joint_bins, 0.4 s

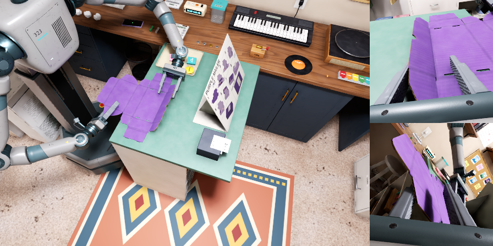R joints -2 41 -44 113 -54 39 -148, 331 -12 28, 7 100 -2, 71 -4 71, 50. L joints 50 55 -84 88 -28 43 -104, 551 180 17, 7 -92 -38, -100 -9 3, 75. Torso joints 717. Base. Camera 982 -524 1101, -21 46 -86, 91 42 1

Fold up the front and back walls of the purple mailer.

169 146 99 152 95 100 190 40 128 128 128 128 128 128 128 149 128 128 128 128
